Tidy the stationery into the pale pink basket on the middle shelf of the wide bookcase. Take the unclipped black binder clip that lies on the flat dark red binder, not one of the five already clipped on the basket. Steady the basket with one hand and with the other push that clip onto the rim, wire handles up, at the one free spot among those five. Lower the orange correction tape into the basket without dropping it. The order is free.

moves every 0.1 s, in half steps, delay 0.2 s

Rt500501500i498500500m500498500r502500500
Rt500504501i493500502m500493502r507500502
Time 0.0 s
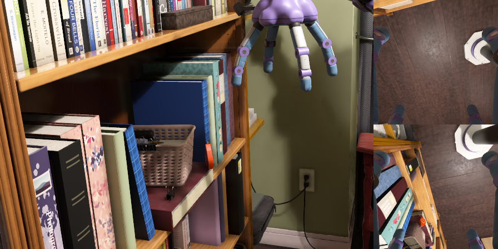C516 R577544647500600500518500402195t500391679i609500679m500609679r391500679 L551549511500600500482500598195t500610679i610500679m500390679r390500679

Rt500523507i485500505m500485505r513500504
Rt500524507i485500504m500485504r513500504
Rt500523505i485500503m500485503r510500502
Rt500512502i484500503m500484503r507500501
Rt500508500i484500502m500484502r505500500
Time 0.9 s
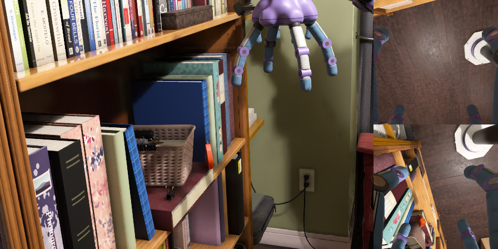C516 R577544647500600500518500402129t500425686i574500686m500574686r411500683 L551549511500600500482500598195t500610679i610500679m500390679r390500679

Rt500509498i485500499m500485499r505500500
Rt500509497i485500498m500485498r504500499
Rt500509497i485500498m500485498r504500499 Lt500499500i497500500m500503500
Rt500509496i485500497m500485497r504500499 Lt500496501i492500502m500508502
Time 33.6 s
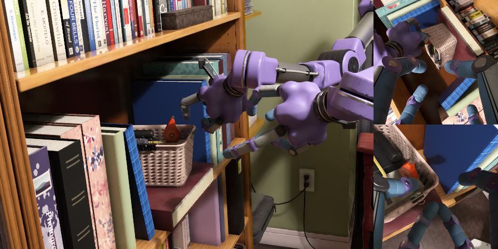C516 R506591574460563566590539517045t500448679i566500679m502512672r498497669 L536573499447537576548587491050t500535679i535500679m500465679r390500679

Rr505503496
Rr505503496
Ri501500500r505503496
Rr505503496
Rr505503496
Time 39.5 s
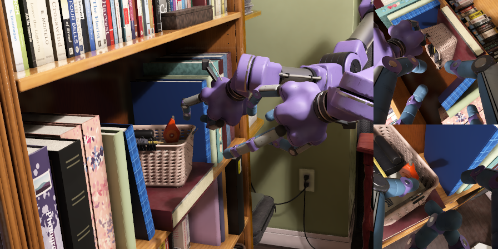C516 R506592574455558568586548517021t500448679i570500679m500489658r527500619 L536573499447537576548587491050t500535679i535500679m500465679r390500679

R498516499506502530500r500500498
R498518499505504529500r500500498
R497520501505502525500r500500498
R494522501504500519500r500500498
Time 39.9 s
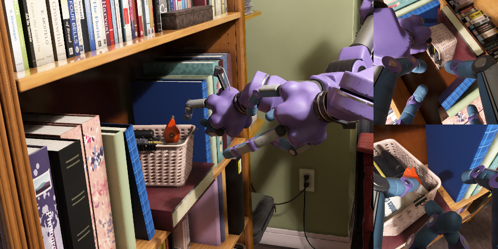C516 R505595574445545571575564517021t500448679i570500679m500489658r526500616 L536573499447537576548587491050t500535679i535500679m500465679r390500679

R490522501503500517500
R490522501503500514500r500500498
R492520502502500511500
R493514503502500508500
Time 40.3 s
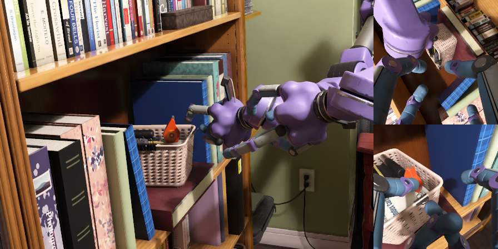C516 R503599574440535572566573519021t500448679i570500679m500489658r526500614 L536574499447537576548587491050t500535679i535500679m500465679r390500679

R496508502501500506500
hold
hold
hold
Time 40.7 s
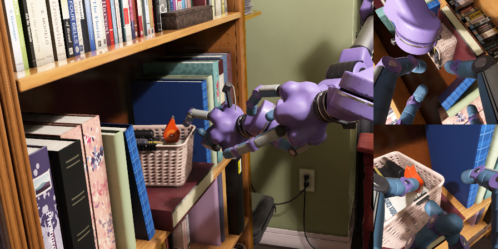C516 R503601575439532573563575520021t500448679i570500679m500489658r526500614 L536573499447537576548587491050t500535679i535500679m500465679r390500679

Rt500502502
hold
hold
Rt500502502
hold
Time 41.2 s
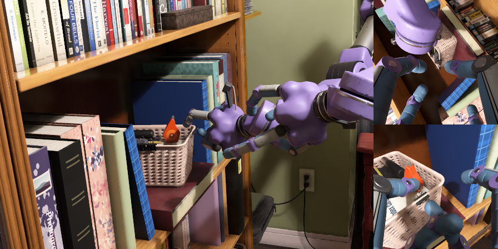C516 R503601575439532573563575520020t500450681i570500679m500489658r526500614 L536573499447537576548587491050t500535679i535500679m500465679r390500679

Rt500503501
Rt500505500
Rt500505500
Rt500506500
Rt500506499
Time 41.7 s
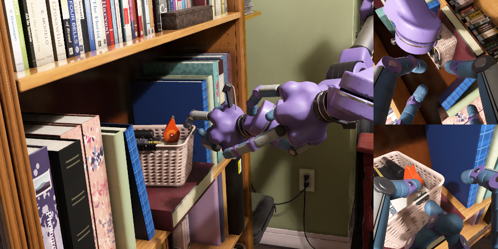C516 R503601575439532573563575520015t500454682i570500679m500489658r526500614 L536573499447537576548587491050t500535679i535500679m500465679r390500679

Rt500507499
Rt500508498
Rt500509497
hold
Rt500509497
Rm500499500
hold
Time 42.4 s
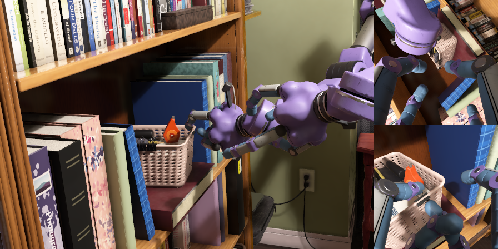C516 R502601575439532573563575520010t500459682i570500679m500488658r526500614 L536573499447537576548587491050t500535679i535500679m500465679r390500679

Rm499498500
Rm499498499
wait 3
R503500499499498494500
R504496498496498488500
R506488499496500481500
R506482499496500473500
R506474499494500470500
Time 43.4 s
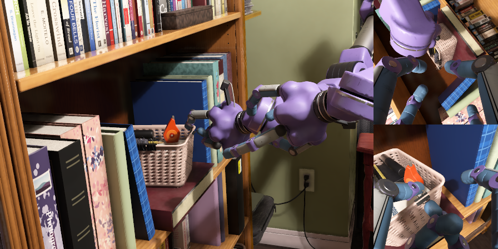C516 R503600575442538572568571518011t500459682i570500679m499489659r526500614 L536573499447537576548587491050t500535679i535500679m500465679r390500679

R504470498494500470500
R501468498494500470500
R500468500494500472500
R499476502496502481500
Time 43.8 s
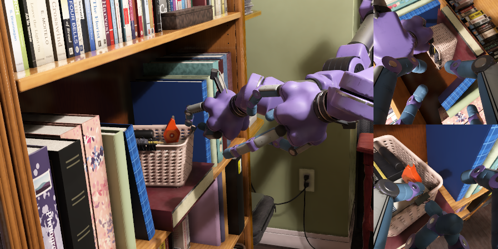C516 R504595574451553569582555516010t500460682i570500679m500490660r526500614 L536574499447537576548587491050t500535679i535500679m500465679r390500679

R499484502497502486500
hold
hold
hold
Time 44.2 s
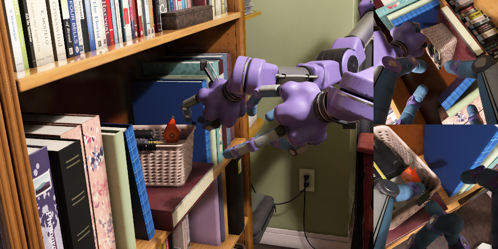C516 R504591574458560568588546514010t500460682i570500679m500490660r526500614 L536574499447537576548587491050t500535679i535500679m500465679r390500679

hold
R508498488490504508500
R517498478478510519500
R524498468465518527500
R521500464455524532500
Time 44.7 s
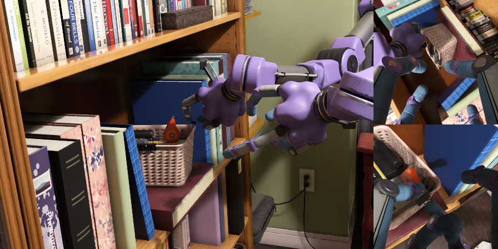C516 R505591573457561566586550510010t500460682i570500679m500490660r526500614 L536573499447537576548587491050t500535679i535500679m500465679r390500679

R517500463447526532500
R512502467445526529500
R505502470445528526500
R501504469443528525500
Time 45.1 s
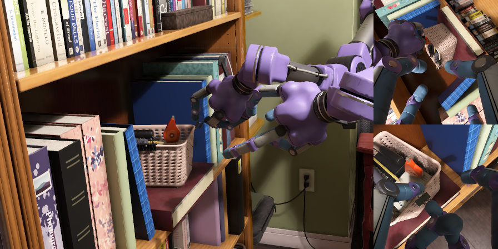C516 R509591565451571551571566476010t500460682i570500679m500490660r526500614 L536573499447537576548587491050t500535679i535500679m500465679r390500679

R499504473442530522500
R498506474442530519500
R495504478443530517500
R496506481442532515500
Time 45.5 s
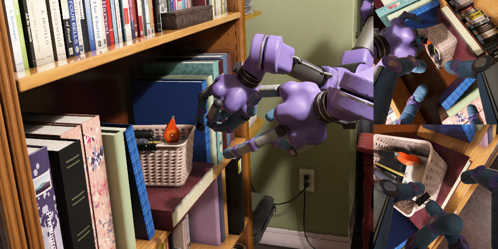C516 R509592558447579531549559435010t500460682i570500679m500490660r526500614 L536573499447537576548587491050t500535679i535500679m500465679r390500679

R495504482442534515500
R493504486443534513500
R493502488443534510500
R494500491443534510500
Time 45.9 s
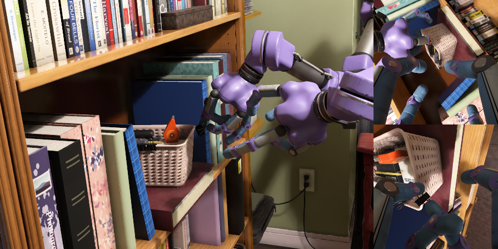C516 R508594553442580510524529407010t500460682i570500679m500490660r526500614 L536573499447537576548587491050t500535679i535500679m500465679r390500679

R494496491443536510500
R494494491444536509500
R491490492443536506500
R490486493443536506500
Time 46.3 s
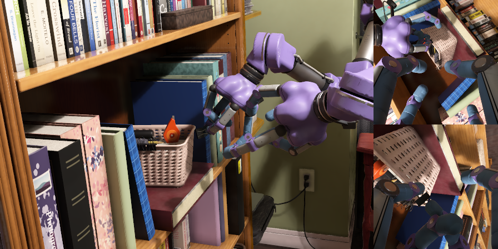C516 R506593550435576493497488401010t500460682i570500679m500490660r526500614 L536573499447537576548587491050t500535679i535500679m500465679r390500679

R489482495443536506500
R486480496443536503500
R482480498442536500500
R479478498442536500500
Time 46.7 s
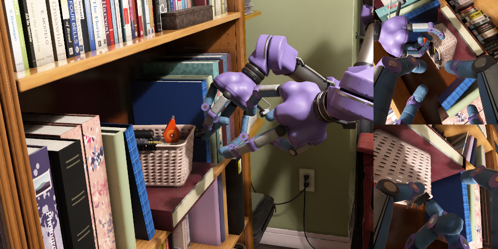C516 R504590548428567481473449418010t500460682i570500679m500490660r526500614 L536573499447537576548587491050t500535679i535500679m500465679r390500679

R477480502441534499500
R475480505440534496500
R471480507442534493500
R467482507442532490500
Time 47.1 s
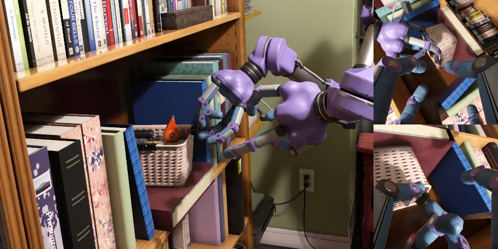C516 R499585548422557474456421457010t500460682i570500679m500490660r526500614 L536574499447537576548587491050t500535679i535500679m500465679r390500679

R462486504441530488500
R460490500441528485500 L508498510
R458492491441528480500 L496502521500490500500
R457494486443528477500 L482508538503490495500
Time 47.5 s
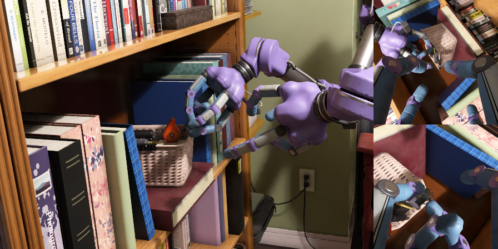C516 R491581549420551469445417506010t500460682i570500679m500490660r526500614 L536573499447537576548587491050t500535679i535500679m500465679r390500679

R457496479443526474500 L469514558504492491500
R454500475444526473500 L464514570504494491500
R452502475445526471500 L461514577503498492500
R444502483445528471500 L462514580501500496500
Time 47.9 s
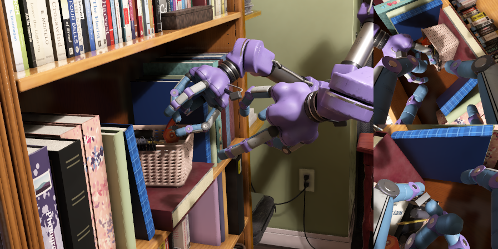C516 R482580545421550464438439550010t500460682i570500679m500490660r526500614 L531575508447538576553585494050t500535679i535500679m500465679r390500679

R436500496446530474500 L462510580498502499500
R427500512446532476500 L462506580496502502500
R418502534447536479500 L463504578494502506500
R414506551448540480500 L464502579494502506500
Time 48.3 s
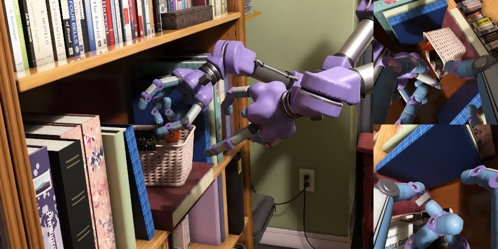C516 R469580543423550460445478580010t500460682i570500679m500490660r526500614 L523578525448539576555583494050t500535679i535500679m500465679r390500679

R421516558457540479500 L468506582494502506500
R434526557465538477500 L469508583496502507500
R456530545477532477500 L472512582496502507500
R477532531488524478500 L476518580496502507500
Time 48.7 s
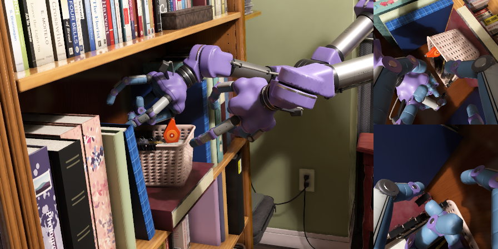C516 R452582554420549466470516594010t500460682i570500679m500490660r526500614 L516579543448540575551585490050t500535679i535500679m500465679r390500679

R493528517498516482500 L480518571497502505500
R502518508502510487500 L485518559498502503500
R503510502502506494500 L491516547
L495512533499500502500
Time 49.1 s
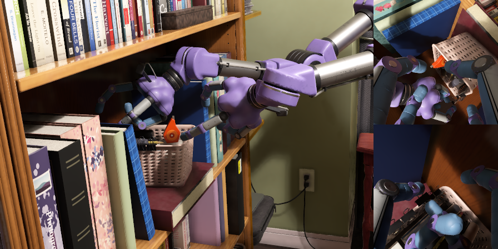C516 R448589560422558474489527595010t500460682i570500679m500490660r526500614 L512582559448540575547587486050t500535679i535500679m500465679r390500679

L497506515
hold
hold
L500500500
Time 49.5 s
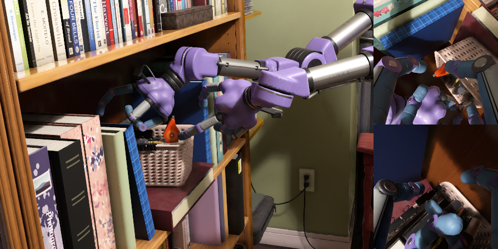C516 R448589560423559476491527596010t500460682i570500679m500490660r526500614 L511585565447540575546587486050t500535679i535500679m500465679r390500679

L499502502
R500502500501498496500 L501508503
R497506501500496493500 L501516506
R496508499500496488500 L499518504
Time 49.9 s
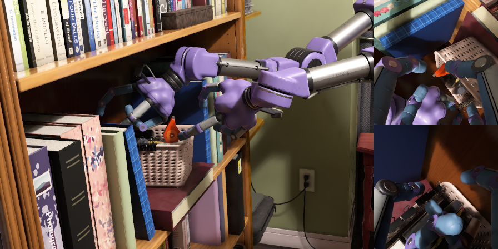C516 R448590560424560476491527596010t500460682i570500679m500490660r526500614 L511585565447540575546587486050t500535679i535500679m500465679r390500679

R496510499502494487500 L501514503
R498508499500494488500 L498510499499498502500
R500506500501496491500 L498508499
L500506500r500502500
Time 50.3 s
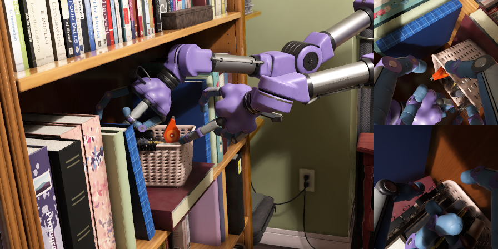C516 R448592560430566473489528596010t500460682i570500679m500490660r526500614 L511588566447540575546588486050t500535679i535500679m500465679r391499679

R500500500 Lr499503500
L502502501501500498500r497505499
Lr496506499
Lr496507498
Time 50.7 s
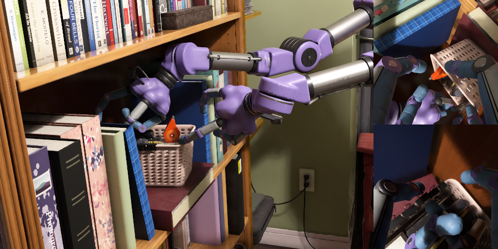C516 R448592560431567473489527596010t500460682i570500679m500490660r526500614 L510589566446540574546588485050t500535679i535500679m500465679r391499679

Lr496507498
R497504501 Lr496507497
R497508501
R497510501 Lr496505498
R500510500 Lr496504499
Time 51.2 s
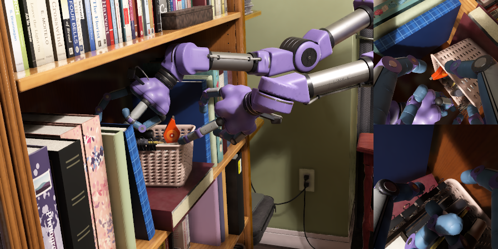C516 R447593560431567473489527596010t500460682i570500679m500490660r526500614 L510588566446540574545588485050t500535679i535500679m500465679r390501678

R500512500 Lr497503500
R500512500 Lr499502501
R500512500 Lr500501501
R501512498
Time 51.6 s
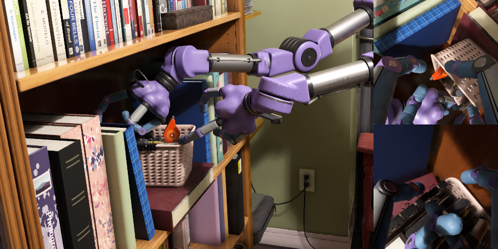C516 R447595560431567473489527596010t500460682i570500679m500490660r526500614 L510588566446540574545588485050t500535679i535500679m500465679r389501679

R499510497 Lr500502499
R498510499 Lr497503498
R500510500m501497497 Lr495504496
R500512500m502497497
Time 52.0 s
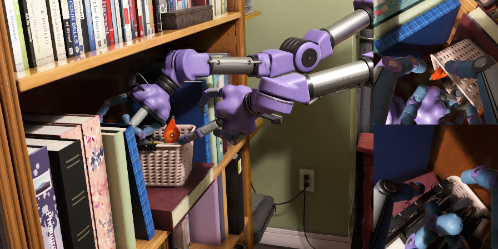C516 R447597560431567473489528595010t500460681i570500679m499490660r526500614 L510589566446540574545588485050t500535679i535500679m500465679r391499680

R500512500 Lr495505497
R500500500500500500500 L498500499500500500500r496505498
Rm500497498 Lr498506500
Lr503505502
